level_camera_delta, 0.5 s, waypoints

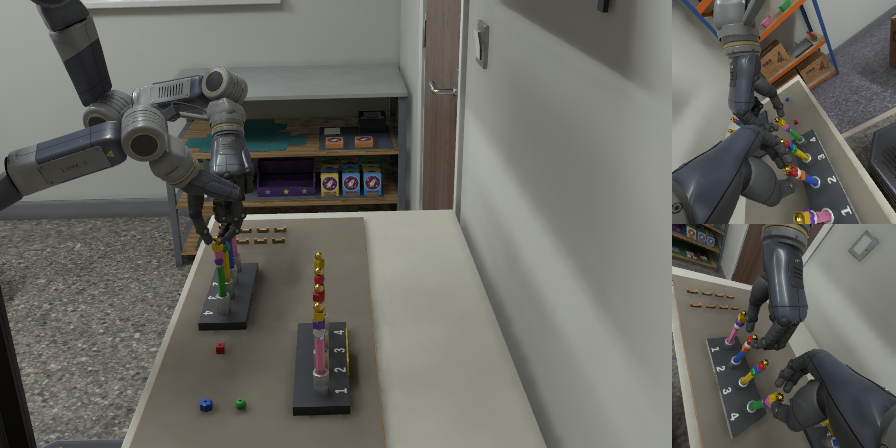R -220 522 1189, 0 100 0, 80 0 60, 18, tips 15 30 124, 24 63 125, 6 63 125, -10 40 62, -21 39 57. L -220 523 1300, -1 100 0, -14 0 99, 17, tips 16 -31 124, 24 -63 125, 6 -64 125, -10 -40 62, -21 -39 56. Base. Camera 1462, -1 39 92, 100 3 0

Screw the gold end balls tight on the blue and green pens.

R499501499500396501501t500500500i500500500m500500500r500500504l500500502 L500500498501396500501t500499500i500500500m500499500r500500504l500499502 B499500500
